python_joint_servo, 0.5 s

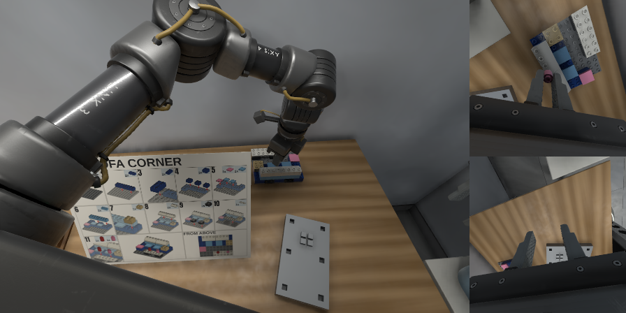R joints 126 53 -122 127 -76 15 57, 419 -360 242, 0 0 -100, -97 -22 0, 42. L joints 100 -8 -116 75 -70 13 61, 541 -1 122, 4 9 -100, 92 -39 0, 14. Torso joints 715. Base. Head 15 52. Camera 123 19 644, 60 16 -79, 26 -97 0
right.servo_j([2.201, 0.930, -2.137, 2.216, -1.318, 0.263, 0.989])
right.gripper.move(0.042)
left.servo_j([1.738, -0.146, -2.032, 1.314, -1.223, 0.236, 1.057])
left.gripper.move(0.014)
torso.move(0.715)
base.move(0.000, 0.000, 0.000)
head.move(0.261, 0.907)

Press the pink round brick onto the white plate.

right.servo_j([2.202, 0.931, -2.137, 2.216, -1.319, 0.265, 0.988])
left.servo_j([1.601, -0.175, -2.123, 0.809, -1.290, 0.363, 1.281])
left.gripper.move(0.000)
base.move(0.000, 0.000, -0.001)
